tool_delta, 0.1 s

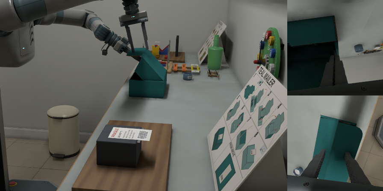R -10 281 1651, 23 97 0, -97 23 2, 56. L 11 373 1780, 83 55 -9, 10 1 99, 2. Base. Camera 1332, 1 30 95, 100 -3 0

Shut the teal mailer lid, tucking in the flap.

R500498494499500500501 L501500501500502499498 B500500500
